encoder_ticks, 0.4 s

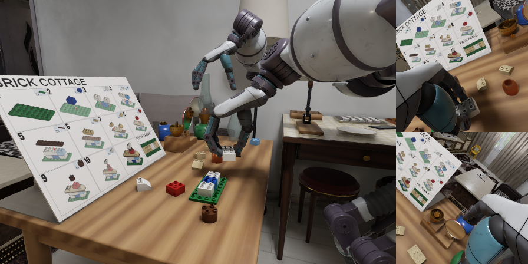R joints 124 47 -67 124 64 -98 70, 684 -115 998, 0 0 -100, 100 0 0, 119, tips 21 -14 152, 30 130 154, 6 130 155. L joints 147 62 -115 135 54 -70 84, 637 200 843, 1 0 -100, -100 -3 -1, 25, tips 22 -37 152, 33 -82 154, 9 -82 154. Torso joints 268. Camera 673 792 1024, 8 -97 -23, -100 -8 1
3458,2582,1290,3462,2779,931,2844,119,21,-14,152,30,130,154,6,130,155,3722,2749,741,3588,2660,1246,3002,25,22,-37,152,33,-82,154,9,-82,154,268

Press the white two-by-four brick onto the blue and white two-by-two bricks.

3456,2583,1288,3462,2777,932,2844,119,21,-14,152,30,130,154,6,130,155,3734,2857,721,3494,2742,1423,2672,10,26,-69,140,31,-65,149,8,-66,148,270
